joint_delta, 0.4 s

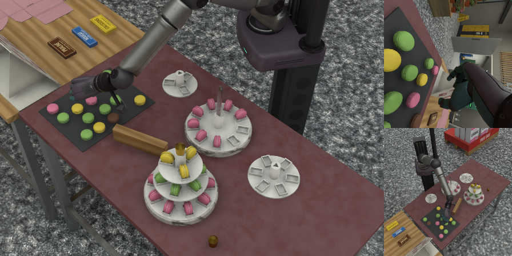R joints -23 65 -5 66 97 -39 -125, 754 87 115, 19 -73 -65, 97 26 -1, 32, tips 15 14 124, 15 79 125, 7 44 74, -10 40 66, -22 39 59. Torso joints 752. Base. Camera 665 1454 1439, -15 -64 -75, -98 22 1

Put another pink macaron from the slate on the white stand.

R592612490333399709429499t500500500i500500500m500500500r500500500l501500500 B500500500
